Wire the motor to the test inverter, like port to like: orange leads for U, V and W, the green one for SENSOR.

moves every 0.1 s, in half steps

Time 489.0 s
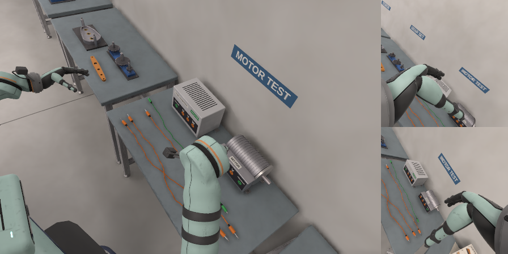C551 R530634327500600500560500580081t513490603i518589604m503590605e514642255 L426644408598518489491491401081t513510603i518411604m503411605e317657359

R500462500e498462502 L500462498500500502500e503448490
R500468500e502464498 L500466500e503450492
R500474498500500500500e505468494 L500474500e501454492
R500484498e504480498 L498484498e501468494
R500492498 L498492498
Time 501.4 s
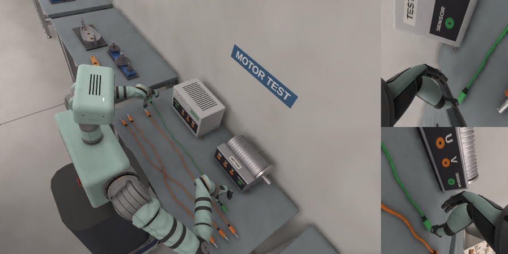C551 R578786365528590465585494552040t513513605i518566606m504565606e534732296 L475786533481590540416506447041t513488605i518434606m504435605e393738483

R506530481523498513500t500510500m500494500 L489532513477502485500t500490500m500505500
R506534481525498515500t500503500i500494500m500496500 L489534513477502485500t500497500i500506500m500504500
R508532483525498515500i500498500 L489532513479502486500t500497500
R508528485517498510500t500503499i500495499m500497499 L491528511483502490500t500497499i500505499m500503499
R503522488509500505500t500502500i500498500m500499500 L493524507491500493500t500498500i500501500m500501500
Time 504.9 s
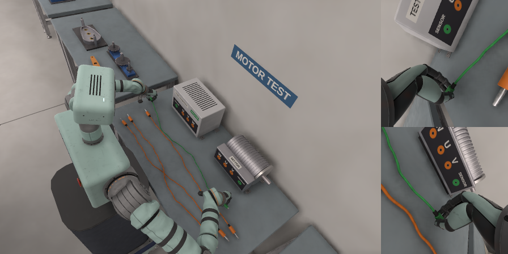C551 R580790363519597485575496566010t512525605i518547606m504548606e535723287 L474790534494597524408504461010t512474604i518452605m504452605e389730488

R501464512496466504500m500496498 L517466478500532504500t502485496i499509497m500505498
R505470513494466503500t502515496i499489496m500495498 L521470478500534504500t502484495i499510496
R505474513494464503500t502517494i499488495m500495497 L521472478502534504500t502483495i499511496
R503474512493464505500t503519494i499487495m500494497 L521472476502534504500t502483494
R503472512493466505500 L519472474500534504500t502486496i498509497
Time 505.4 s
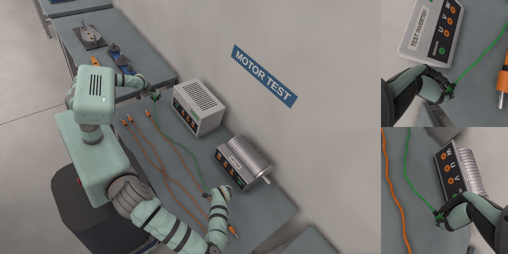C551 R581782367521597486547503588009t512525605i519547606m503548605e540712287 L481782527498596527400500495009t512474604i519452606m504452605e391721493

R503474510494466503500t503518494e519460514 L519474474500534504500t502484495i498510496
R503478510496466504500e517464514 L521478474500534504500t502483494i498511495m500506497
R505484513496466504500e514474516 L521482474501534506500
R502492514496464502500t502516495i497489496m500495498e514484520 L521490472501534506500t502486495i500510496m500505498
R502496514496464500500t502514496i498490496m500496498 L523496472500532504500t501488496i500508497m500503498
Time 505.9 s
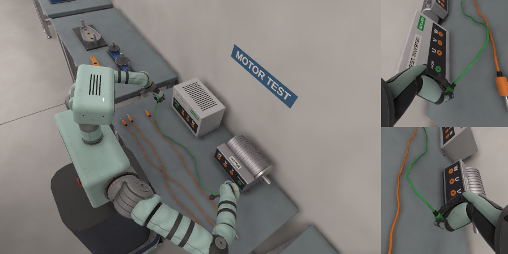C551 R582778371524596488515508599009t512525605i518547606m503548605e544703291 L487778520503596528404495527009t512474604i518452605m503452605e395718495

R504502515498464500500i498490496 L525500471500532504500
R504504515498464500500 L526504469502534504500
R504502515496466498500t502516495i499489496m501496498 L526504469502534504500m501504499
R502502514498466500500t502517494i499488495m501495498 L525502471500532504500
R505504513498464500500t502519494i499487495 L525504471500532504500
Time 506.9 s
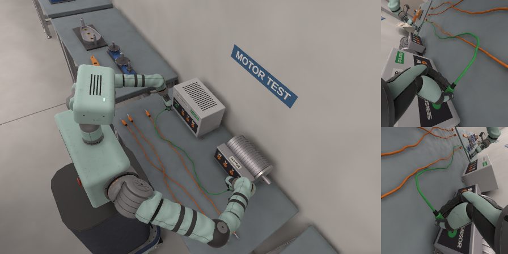C551 R588783381527596501452513587009t512526605i518547606m504548606e548711306 L503783510510596525438487578010t512474604i517452605m504452606e417724494

R513506510498480500500 L513506506502518502500t502484495i500511496
R507502507498488498500 L508502503500512500500m500506497
Rt502515495i499488495m500495498 Lt502486496i499509497m500505498
Rt502513496i499490496m500496498 Lt502488497i498508497m500504498
R498498498500500500500 L498496498502500500500
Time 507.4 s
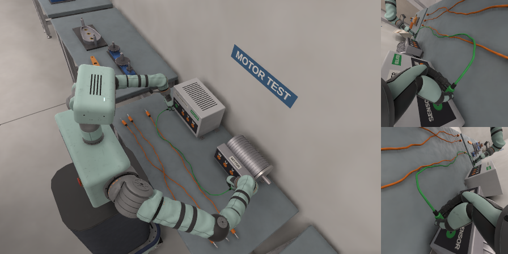C551 R590784382528596502445514582009t513525605i517547606m504548605e549713311 L504784511512596524445486582010t512474605i518452606m504452605e422725494

R498498498 Li499508497
hold
L498498500
hold
R500496502500498502500 L500494500500500502500
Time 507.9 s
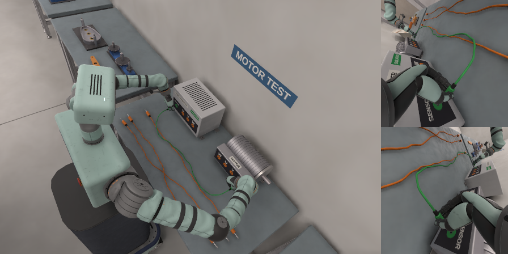C551 R590784382527596502445514582009t513525605i517548606m504548605e549714311 L504784511512596525445486582010t512474605i518452606m504452605e423725494

R504494504 L504492500498500502500
R509494507498498502500 L510492503498500502500
R511494507 L511492507
R511496507 L511494507500498502500
R509496507t500513496m500497499 L511496505
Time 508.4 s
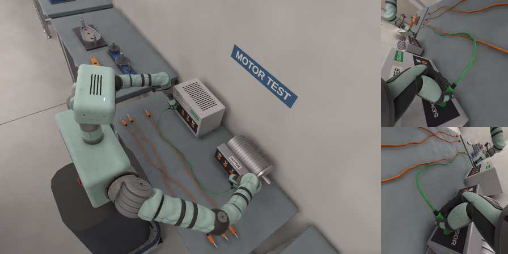C551 R593783384526597501444514581009t513525605i517548606m504548605e549714316 L508783512510597523445486582010t512474605i518452606m504452605e427724493

R508496505 L508496505
R506496503 L504496504
R502496502t501514496i500489496m500496498 Lt501487496
Rt501516495i500488495m500495498 Lt501485495i499510496
Rt501517494i499487495 L502498500t501484495m500505498
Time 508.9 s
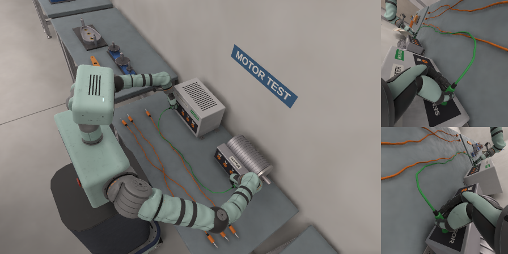C551 R594783385526597501444514582009t512526605i518547606m503548605e549714318 L508783513509597523444486582009t512474605i518452606m504452605e430724493

Rt501518494 Lt501483494i499511495
Ri499487495
hold
Rt501520492i500484493m501494497 Lt502481493i500513495m500506497
R502498500t502524490i499482492m501492496 L502496502t502477491i499516493m500508496
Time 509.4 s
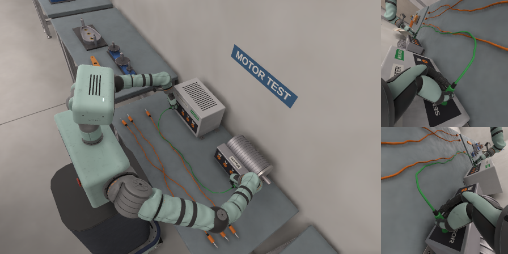C551 R594783385526597501444514582009t513526604i519547606m503548606e550714318 L508783513509597523444486582009t512473604i518452605m504452605e430724493

R504498502t502525490 Lt502477490
R504498504i497482492 L506498505
R508498505 L509500507i503517493
R511500507 L511498509
R513500510 L513498511
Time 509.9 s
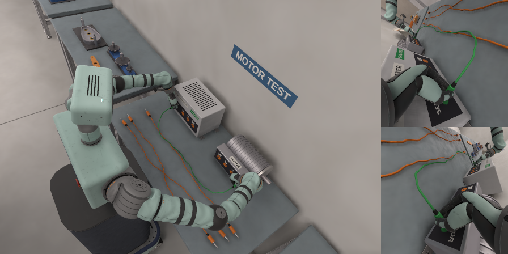C551 R595783386526597501444514581008t514526604i516548606m504547605e550715321 L509783514509597523445486582008t514472604i514452605m503452605e432724492

R515498510 L513500511t499478491
R517498510t499524490i500481491 L515500512
R517500510 L515502514
hold
R511500507t496525490i497482492m500493497 L507504507t502491497i502508497m500503500
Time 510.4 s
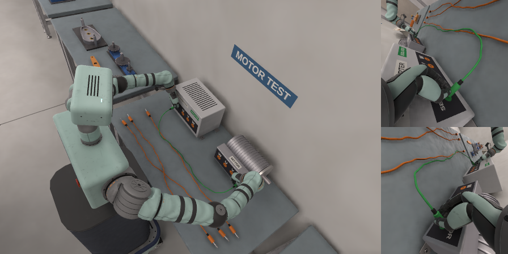C551 R597783387526597501444514581008t516526604i520547606m504547605e550715324 L512782515510597524444486582000t512464601i515457604m504457602e435723491

Lt501496499i502504499m500500501
Lt501501501i502501500m500497502
R509500505t496524490i500480491 Lt500502501
hold
L502506504t500499500i500503499m500498502
Rt495524490 Li500502499
L500504502t500502500i500499500m500495502
L498502500t500508501i501491501m500489503
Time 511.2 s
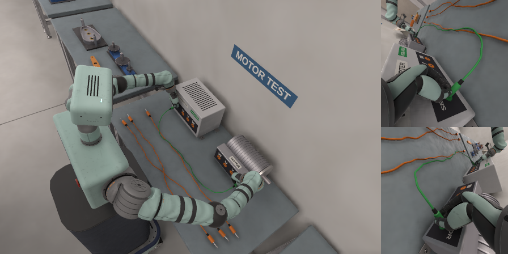C551 R597783387526597501444514581008t516527604i516548606m504548605e550715324 L512782515510597524444486582000t513466603i517456604m504458603e435723491

L498500498t500512501i501487501m500488502
Rt500524490i500481491m500492496 L498500498t500511502i500487501m500487502
L498502498
L496504498500502498500i500497500
L492506495t500501500m500499500
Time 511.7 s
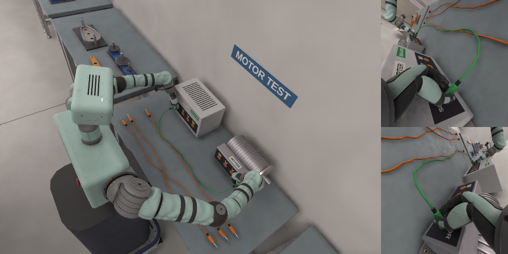C551 R597783387526597501444514581008t518526604i519547606m504547605e550715324 L511783514511597524445486582025t513479605i517442605m504442605e433724492

L491508495502500498500
L492508495
L494506495
hold
hold
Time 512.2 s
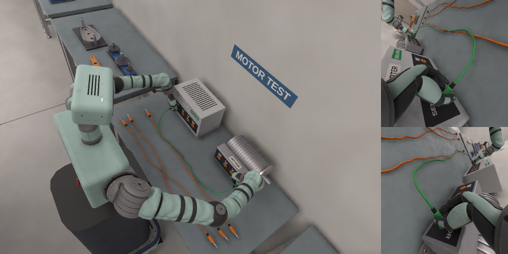C551 R597783387526597501444514581008t518526604i519547606m504547605e550715324 L509785513511596525445486582025t513479605i518442605m504442605e430725492

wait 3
L504500500
hold
L502498500
Rt496524490
hold
Lt500496500i500503500m500503500
Lt500494500i500505500m500505500
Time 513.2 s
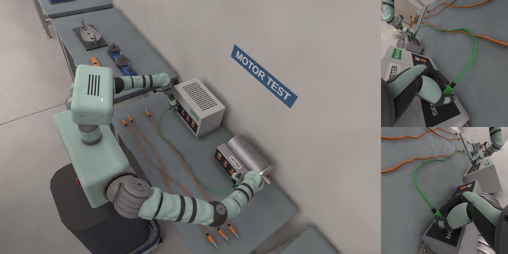C551 R597783387526597501444514581008t518526604i519547606m504547605e550715324 L509785514511596525445486582023t513478605i518442605m504443605e431725492

Li500505500m500505500
Lt500495500i500505500m500505500
Lt499500500i500505500m500505500
Li500505500m500505500
Li500506500m500501500
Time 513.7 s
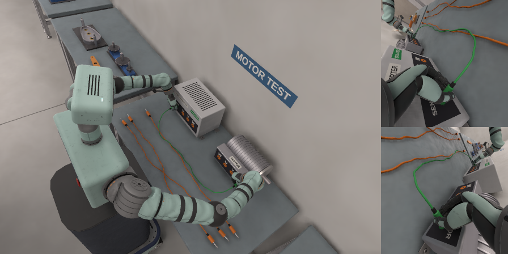C551 R597783387526597501444514581008t518526604i519547606m504547605e550715324 L509785513511596525445486582013t513476605i518450606m504450606e431725492

Lt501489497i500504498m500502498
Lt502480494i499507497m500504498
Lt503475490i499511494m500506497
Lt502478491m500507497
Li499514495m500508497
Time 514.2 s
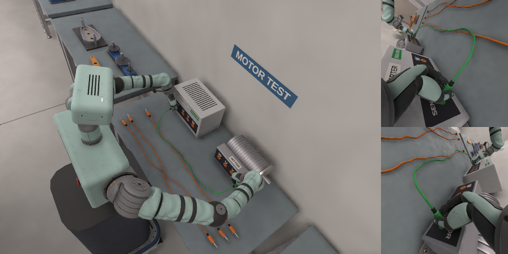C551 R597783387526597501444514581008t518526604i519547606m504547605e550715324 L509785514511596525445486582008t514471604i518450605m504450605e431725492

Lt501480492
Li499514494
hold
Lt502479491i500515493m501508496
L502498502t502478491
L502496504m500509496
L504496504t501477490
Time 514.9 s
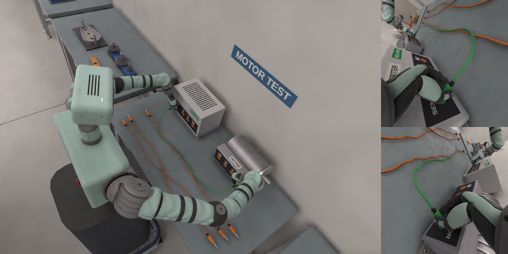C551 R597783387526597501444514581008t518526604i519547606m504547605e550715324 L509785514511596524445486582008t514471604i519451605m504450605e431725492

L505498507
L509498509
L513498511
L515498512
L517496512
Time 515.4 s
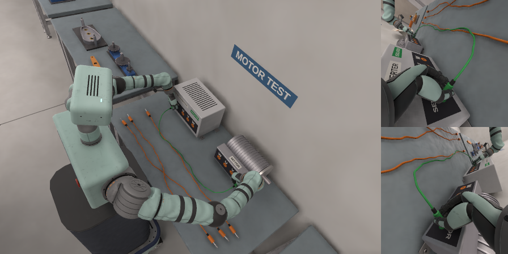C551 R597783387526597501444514581008t517526604i519548606m504547605e550715324 L510785515511596524445486582005t515469603i520453604m503450605e434725491

Rt496524490i497480491m500493497 L515498510t499481492m501511495
L511494505
L510490503t497485494i498510496m501510495
hold
hold
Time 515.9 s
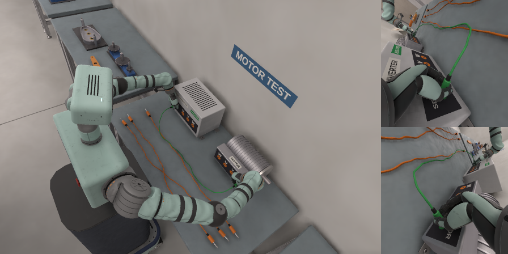C551 R597783387526597501444514581008t517526604i520547606m503547605e550715324 L511786516511596525445486582000t516465603i519456603m504452605e436725490

hold
L506492501t497488495i498508497m500508496
L502494500t499496499i499503499m500503499
Rt495525490i497479490 L502496498t500501500i501500500m500499500
L500498498i501499500m500498500
L498498498t500501500i501498500m500498500
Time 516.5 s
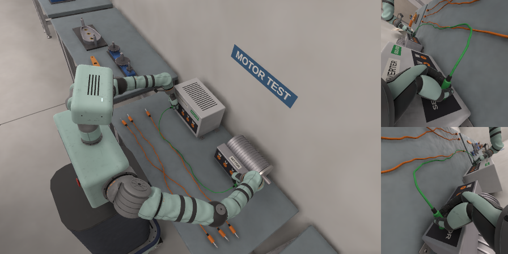C551 R597783387526597501444514581008t517526604i517547606m503547605e550715324 L511786516512596525445486582002t516467603i519455604m505451605e435725491

Rt499524490i499481492m501492497 L497496494t500502500i500497500m500497500
L495494491t500506500i500493500m500495500
L495492489t498511500i500491501m499493500
L495492489t497512500i499492501
L497494494t498507501i499495501
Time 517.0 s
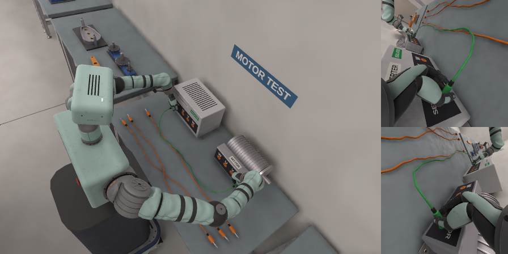C551 R597783387526597501444514581008t518526604i518547606m505547605e550715324 L509785514511596525445485582022t514478604i519444605m504443605e431725492

L498496496
L500498498t499500500
hold
Li500499500
Lt500497500i500502500m500503500
Lt500496500i500505500m500505500
hold
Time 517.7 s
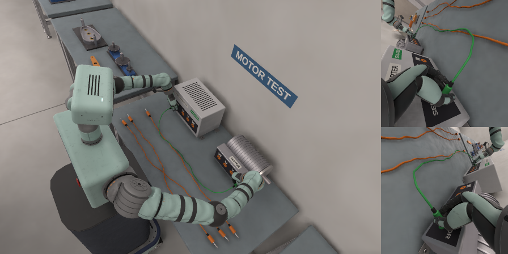C551 R597783387526597501444514581008t518526604i518547606m505547605e550715324 L509785514511596525445486582020t513477604i518445605m504445605e431725492

Lt500497500i500505500m500505500
Lt500497500i500505500m500505500
Li500505500m500505500
Lt500497500i500505500m500505500
Lt500502501i500505500m500500499
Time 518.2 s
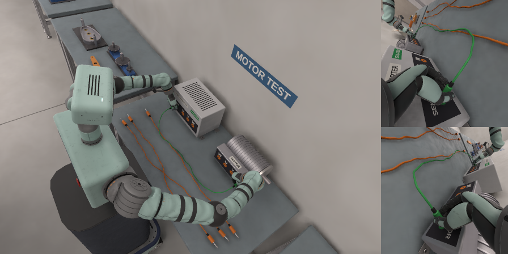C551 R597783387526597501444514581008t518526604i518547606m505547605e550715324 L509785514511596525445486582011t513475604i518451606m504451606e431725492

Lt500497499i499503499m500502499
Lt501487496i499507497m500504498
Lt502479492i499510494m500507497
Lt502478492i499512495m500508497
Li499512495
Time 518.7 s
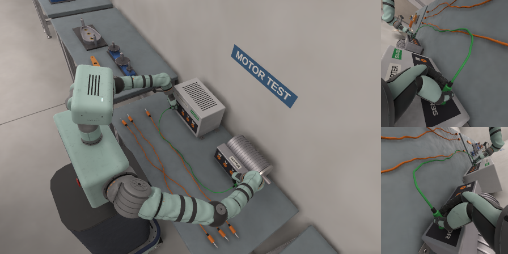C551 R597783387526597501444514581008t518526604i518547606m505547605e550715324 L509785514511596525445486582007t513472604i518454604m503452605e431725492

Lt502481493
Lm501508496
hold
hold
L502498500t501479491i499512494m500509496
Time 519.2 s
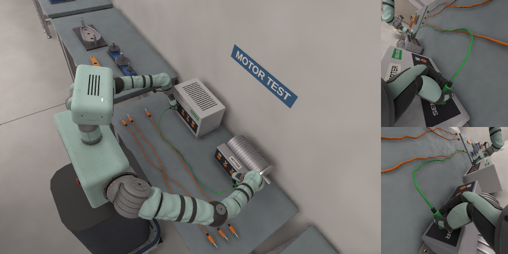C551 R597783387526597501444514581008t518526604i518547607m505547605e550715324 L509785514511596525445486582006t513472604i518455605m504452605e431725492

L502500502
L502502502i499512495m500509496
L504502502t501484493i499509496m500508496
L508502503t501485494i499510496
L509498505t502484493m500506497
